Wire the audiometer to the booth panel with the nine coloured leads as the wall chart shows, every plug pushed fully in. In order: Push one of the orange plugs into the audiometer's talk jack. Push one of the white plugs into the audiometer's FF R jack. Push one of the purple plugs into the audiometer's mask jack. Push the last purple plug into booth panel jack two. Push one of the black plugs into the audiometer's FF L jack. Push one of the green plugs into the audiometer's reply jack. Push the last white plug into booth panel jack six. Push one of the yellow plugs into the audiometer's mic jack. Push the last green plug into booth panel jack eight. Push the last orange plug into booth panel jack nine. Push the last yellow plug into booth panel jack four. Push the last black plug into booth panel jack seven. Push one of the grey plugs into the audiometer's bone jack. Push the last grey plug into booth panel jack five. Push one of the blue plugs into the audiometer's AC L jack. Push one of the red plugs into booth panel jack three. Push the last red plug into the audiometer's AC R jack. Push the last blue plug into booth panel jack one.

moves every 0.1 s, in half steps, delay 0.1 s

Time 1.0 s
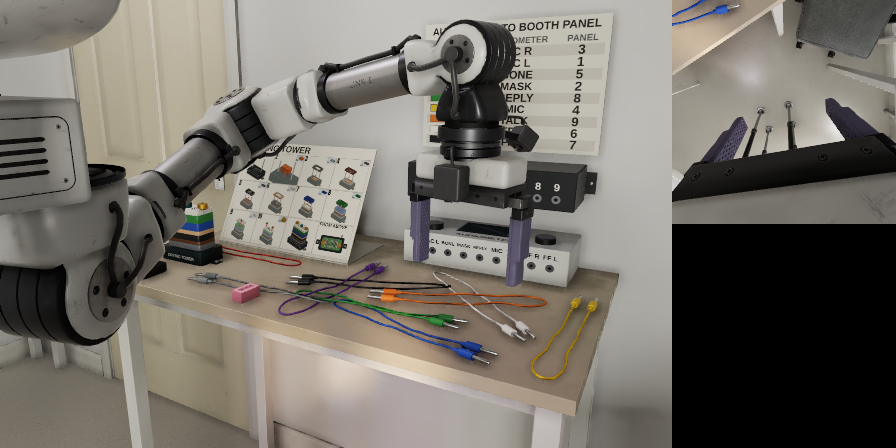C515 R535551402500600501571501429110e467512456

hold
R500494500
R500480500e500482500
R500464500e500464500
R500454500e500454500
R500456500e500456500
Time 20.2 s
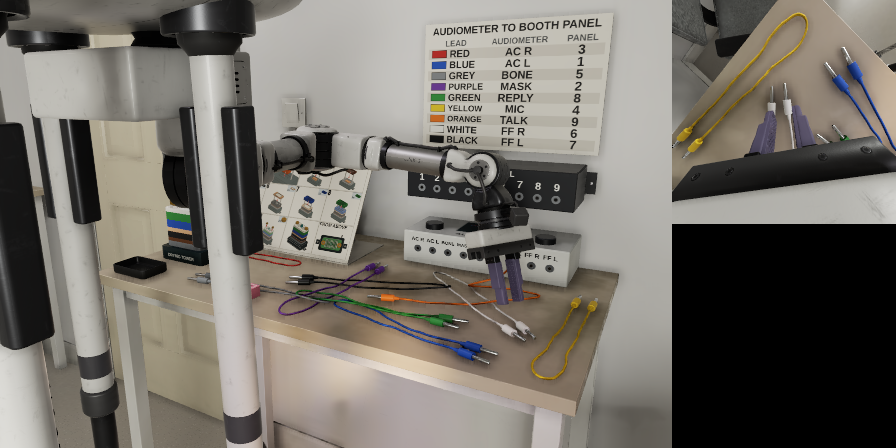C515 R575593476514594468408500461023e490532542

R499502498
hold
hold
hold
R498508499
R498520499
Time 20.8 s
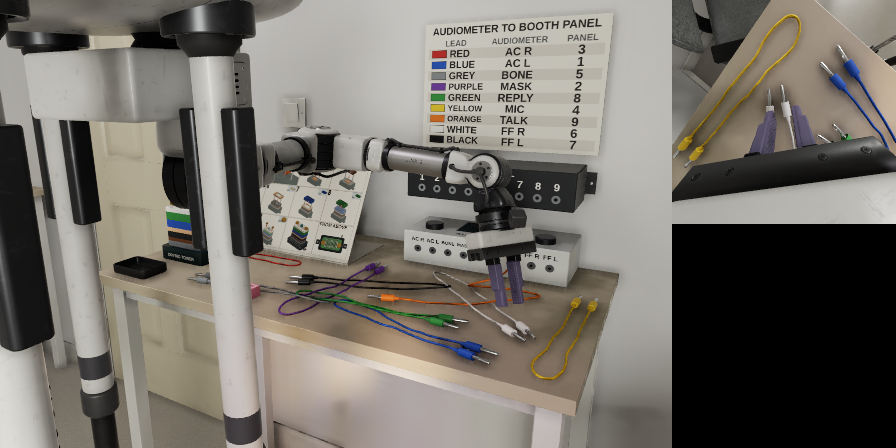C515 R574594475512594467406500465023e491533542

R496534499
R496542499
R496542501
R498536501e500510500
R500524500e502504499
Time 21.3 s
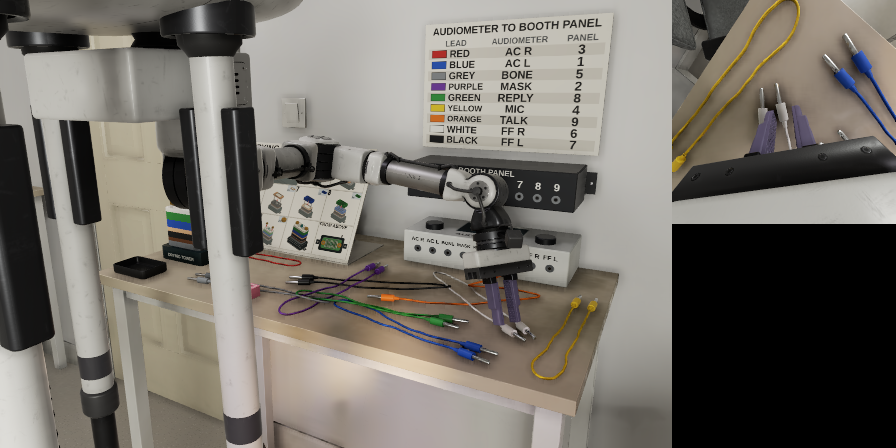C515 R573604475512594467406500465023e491538542

R500514500
R500508500
hold
hold
R500498500500500500477
hold
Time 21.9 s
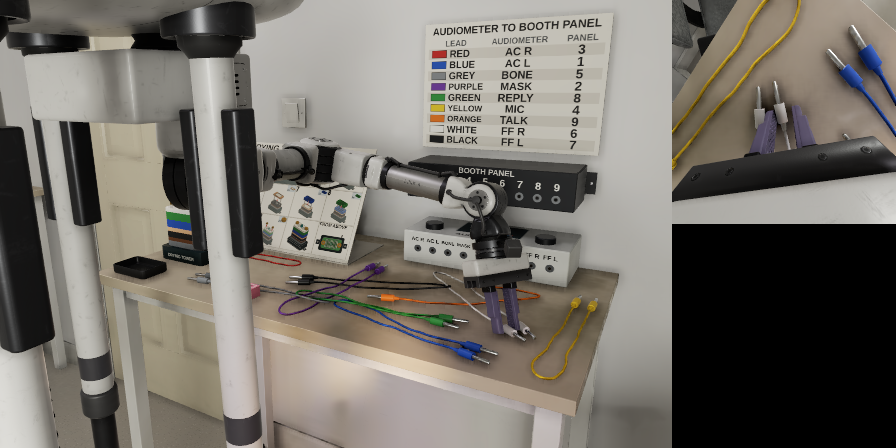C515 R573606475512594467406500465023e491539542

hold
hold
hold
hold
R500490500
R500476500
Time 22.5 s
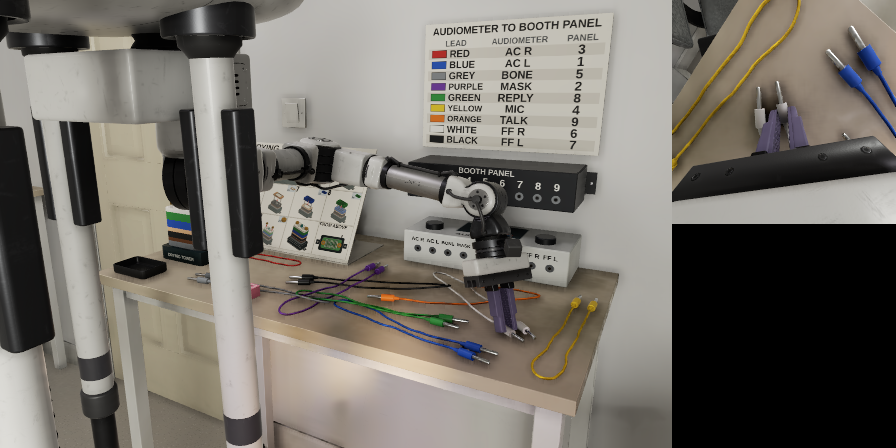C515 R573606475512594467406500465012e491538542

R501462502500492500500
R504454507500478500500
R510458517500458500500e488464507
R516468525500442500500e486460506
R520478533500432500500
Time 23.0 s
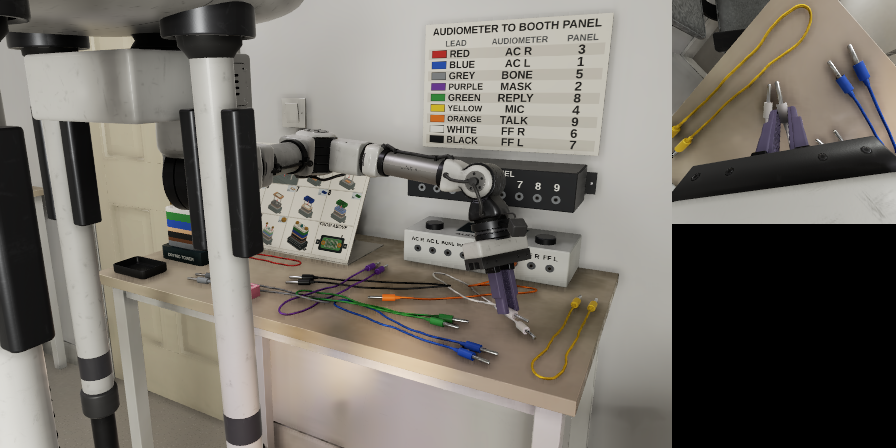C515 R574597477518594470413500450012e489533543

R524484540498428499500
R527486547498426499500
R529490552500424500500e501468498
R530492556500424500500e508466494
R530494558500426500500
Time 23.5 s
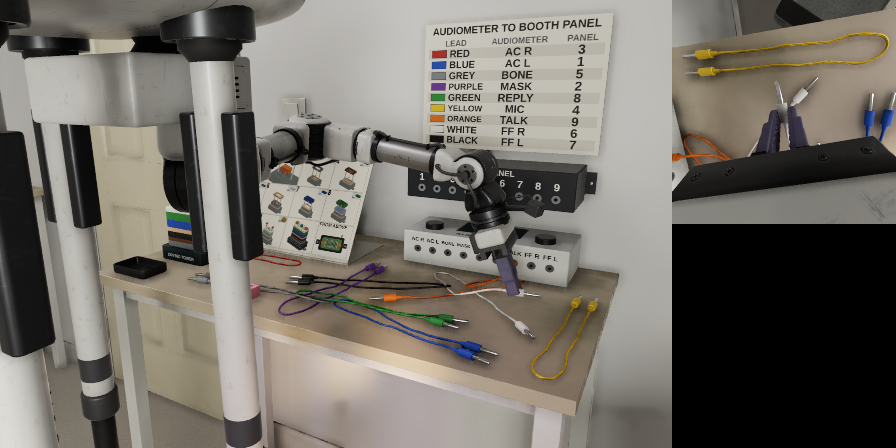C515 R581592488532594487462500407012e486525544

R529496560500426500500
R529494560500424500500
R527496559500424500500e527486485
R527500559500426500500e532488482
R524502556500426500500e534494480
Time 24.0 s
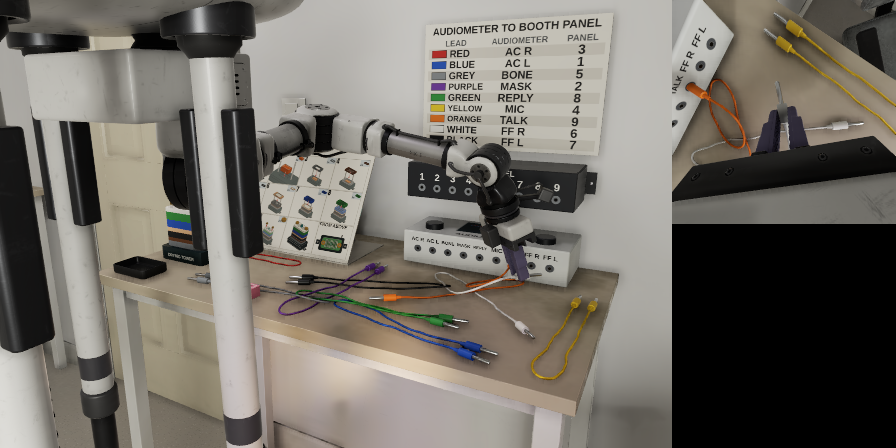C515 R588591504533594510530500405012e491521541

R522504554500426500500e535498479
R521510551502432501500e535506479
R520518549502444501500e533510480
R519524545500464500500
R520526539500482500500
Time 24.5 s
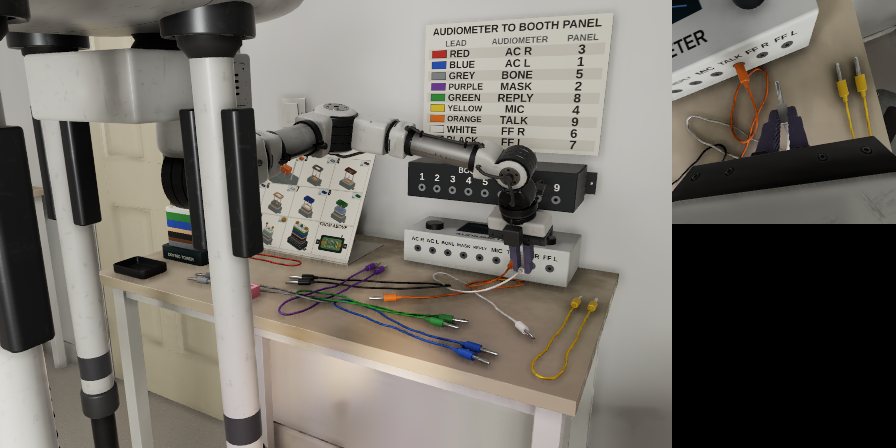C515 R595594520520594529582500443012e502522535

R515522527
R510512515
R504504507501500498500
hold
hold
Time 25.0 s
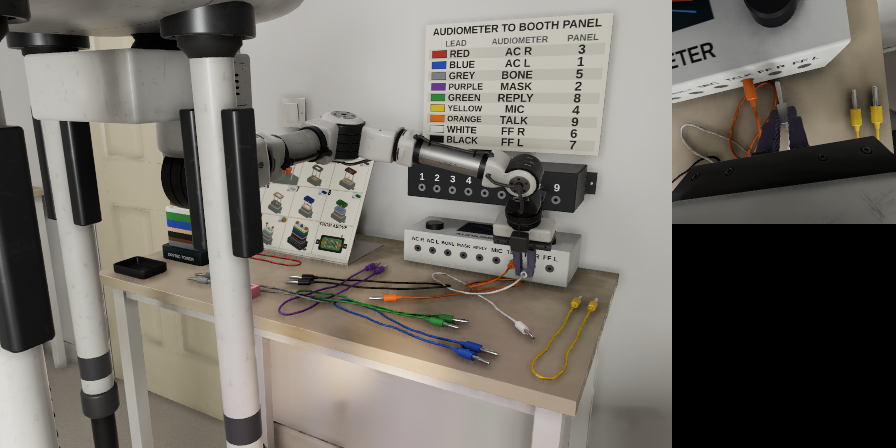C515 R598598525518594530585500447012e503525535

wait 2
R502500501
R505500505
R506500508502500499500
R506500508
R506500508
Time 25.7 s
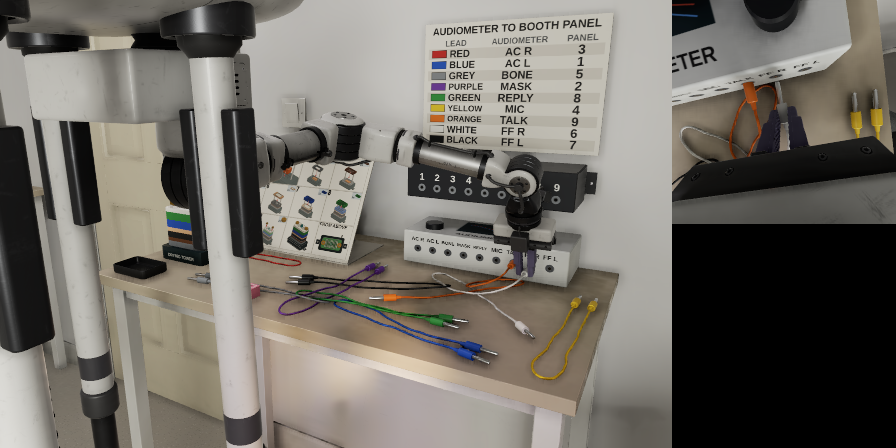C515 R598598526519593531585500447012e503525535

R506500510
R506500510
R506500510
R506500508
R506500508
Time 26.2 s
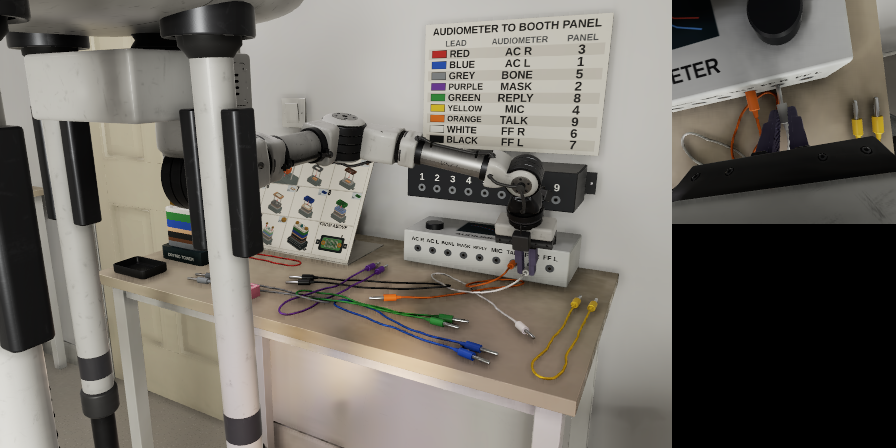C515 R600598528519593531585500447012e504526534

R506500510
R508500510
R509500513e503492497
R509500513502500499500e503492497
R508500510
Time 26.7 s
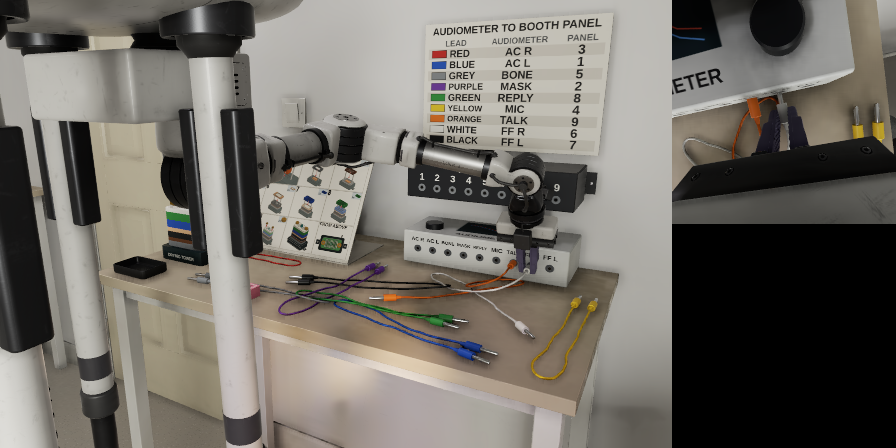C515 R601598531519593531585500447012e504526534

R509500513
R510500515
R512500518
R513502520
R512500518
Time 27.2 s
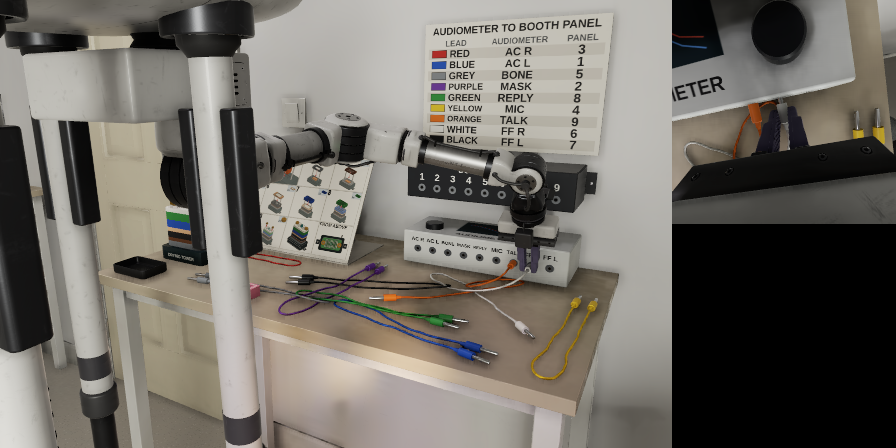C515 R602598532518593531585501448012e505526533

R508500515
hold
hold
hold
R503500505501500498511
R500500500
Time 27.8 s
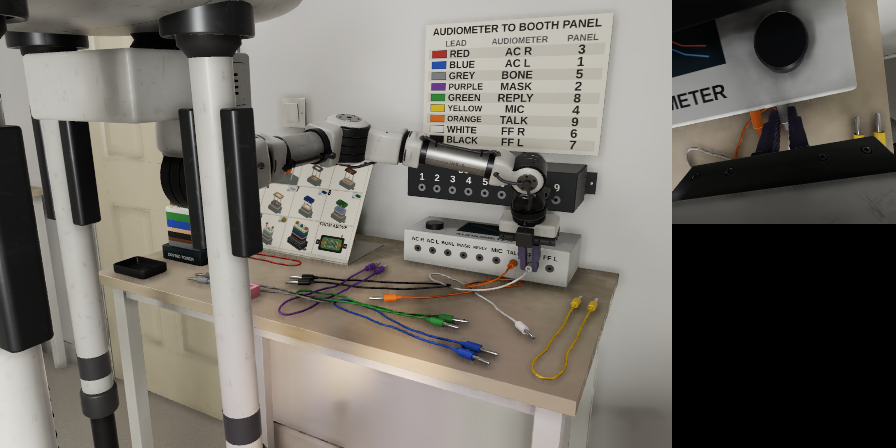C515 R603598533518593531585501448012e506527533

hold
hold
R500500500
hold
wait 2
R497492495
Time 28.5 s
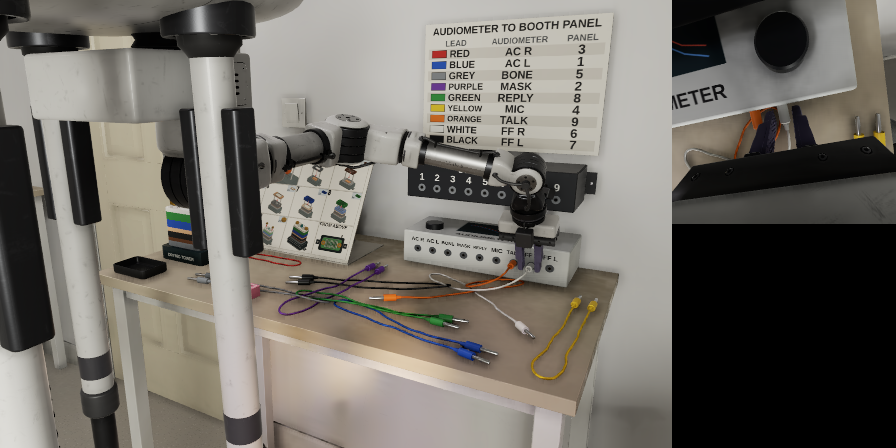C515 R603598533519593531585500448023e505527533

R494480492
R480470488
R463468486
R433474494e445468533
R407480506e422464543
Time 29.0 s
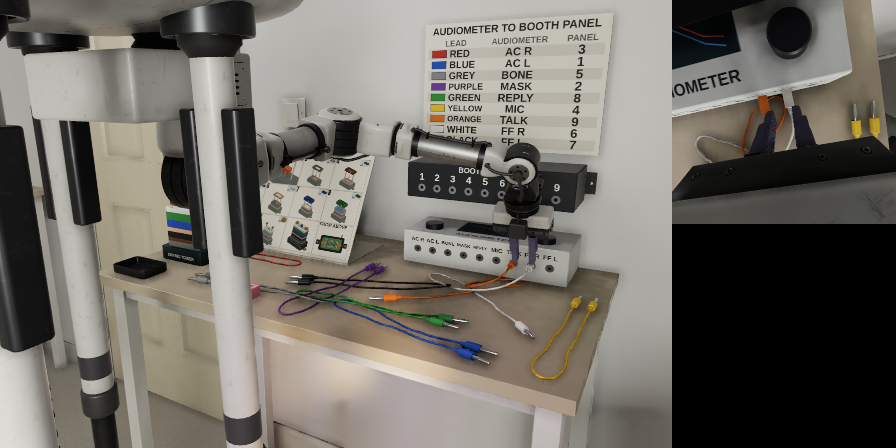C515 R597592531520593531585500447023e501523536

R388490523e404474548
R381496534e390480546
R380500544498498501500e386482539
R381504548e381486532
R380506550497500503500e382492523
